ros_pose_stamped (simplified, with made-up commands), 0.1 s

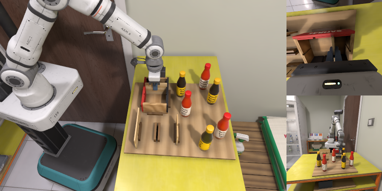R 567 218 912, -1 0 -100, -26 96 0, 5. Base. Camera 780 -364 1600, -28 58 -77, 93 35 -7
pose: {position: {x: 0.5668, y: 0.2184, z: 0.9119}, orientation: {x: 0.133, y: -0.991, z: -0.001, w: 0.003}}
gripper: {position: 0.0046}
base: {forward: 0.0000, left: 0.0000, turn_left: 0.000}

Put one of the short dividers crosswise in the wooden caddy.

pose: {position: {x: 0.5660, y: 0.2184, z: 0.9106}, orientation: {x: 0.133, y: -0.991, z: -0.001, w: 0.004}}
gripper: {position: 0.0176}
